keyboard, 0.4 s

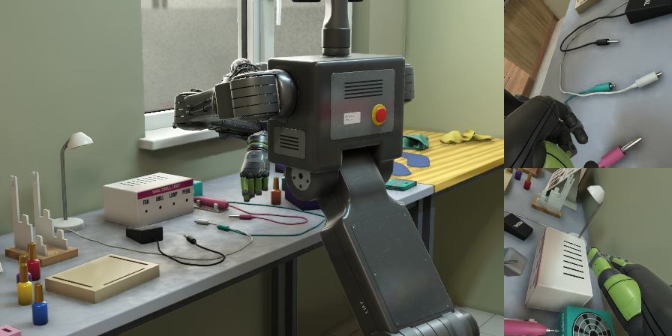R -125 372 2305, -7 98 -18, -86 -15 -48, 29, tips 55 104 75, 27 141 100, 5 154 102, -17 145 97, -40 124 85. L -10 524 2110, 0 100 0, 18 0 98, 11, tips 17 -28 106, 17 -65 108, 6 -43 74, -10 -40 66, -22 -39 60. Base. Camera 573, 0 20 98, 100 0 0

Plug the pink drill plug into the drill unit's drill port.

R> x1 L> a1 f13 s1
